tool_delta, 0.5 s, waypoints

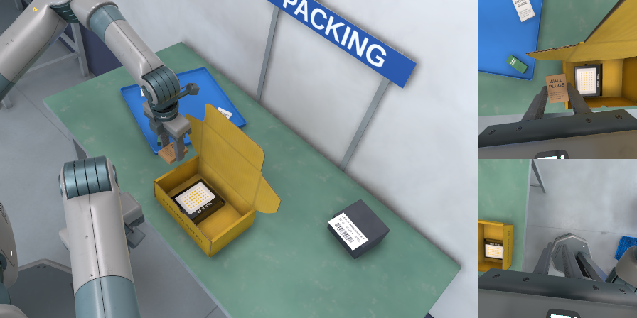R -147 768 342, 5 100 -5, -73 0 -69, 26. L -81 885 745, 9 99 11, 74 1 -67, 49. Base. Camera 1827, 9 77 63, 99 -12 0

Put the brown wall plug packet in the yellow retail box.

R500500500 L485619520498500509498 B500500500
